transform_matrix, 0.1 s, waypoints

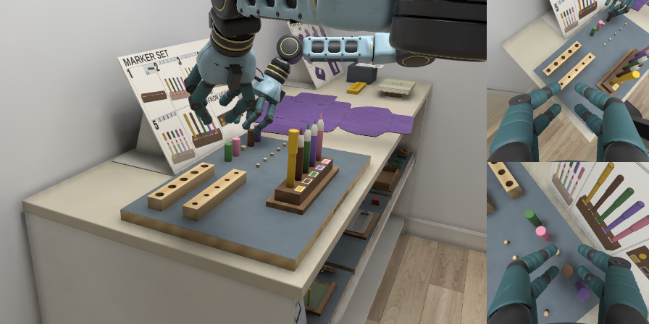R 666 -173 85, 31 44 -84, 82 -58 0, 29, tips 19 -22 131, 19 22 131, -19 22 131, -19 -22 131. L 520 249 249, 38 -38 -84, -71 -71 0, 19, tips 19 18 131, 19 -18 131, -19 -18 131, -19 18 131. Base. Camera 151 905 456, 41 -84 -37, -89 -45 3
right matrix: 0.483 0.818 0.313 0.666 0.687 -0.575 0.444 -0.173 0.543 0.001 -0.840 0.085; gripper: 0.029; thumb: 0.019 -0.022 0.131; index: 0.019 0.022 0.131; middle: -0.019 0.022 0.131; ring: -0.019 -0.022 0.131
left matrix: 0.594 -0.707 0.383 0.520 -0.594 -0.707 -0.384 0.249 0.543 0.000 -0.840 0.249; gripper: 0.019; thumb: 0.019 0.018 0.131; index: 0.019 -0.018 0.131; middle: -0.019 -0.018 0.131; ring: -0.019 0.018 0.131
base: 0.000 0.000 0.000

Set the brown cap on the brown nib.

right matrix: 0.484 0.817 0.314 0.666 0.686 -0.576 0.444 -0.173 0.543 0.001 -0.839 0.078; gripper: 0.028; thumb: 0.019 -0.023 0.131
left matrix: 0.594 -0.708 0.383 0.520 -0.594 -0.707 -0.384 0.250 0.543 0.000 -0.840 0.249; ring: -0.019 0.019 0.131
base: 0.000 -0.001 0.001
